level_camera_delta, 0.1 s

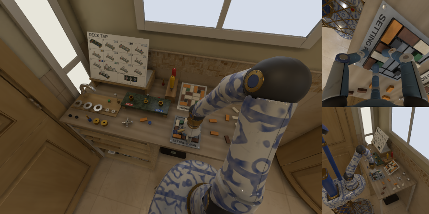R 159 716 326, 1 100 0, 24 -1 97, 38, tips 0 -27 147, 23 13 146, -24 15 147. Base. Camera 751, 0 80 60, 100 0 0

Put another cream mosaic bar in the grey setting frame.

R502498500500500500509t500500500i506505503m496503501 B500500500
